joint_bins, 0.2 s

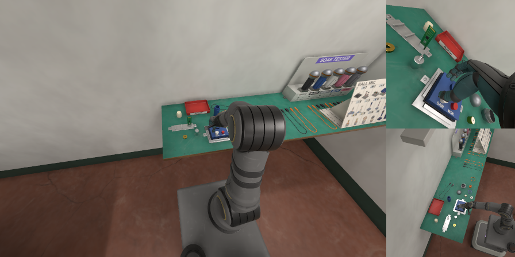R joints -3 13 -16 127 66 8 -70, 476 -60 868, 0 0 -100, 100 -7 0, 37, tips 13 14 104, 20 64 106, 6 65 105. Torso joints 503. Base. Camera 14 145 1470, 62 -12 -78, -18 -98 0

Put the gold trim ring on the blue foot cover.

126 134 149 121 134 134 108 120 128 128 128 128 128 128 128 128 128 128 128 128 128
